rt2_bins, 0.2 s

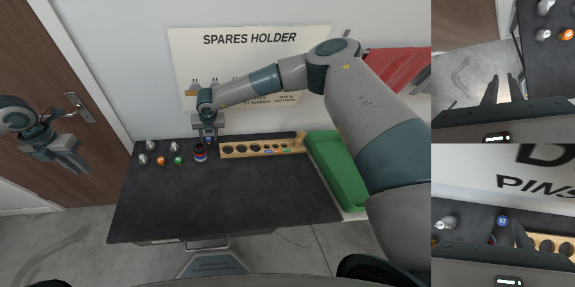R 656 -7 842, 25 0 -97, 1 -100 0, 50. L 467 445 913, 1 -1 -100, -4 -100 1, 26. Base. Head -4 50. Camera 132 -3 1423, 64 -5 -77, -7 -100 0

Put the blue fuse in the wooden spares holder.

0 130 128 124 128 128 128 155 128 128 128 128 128 128 204 128 128 128 128 128
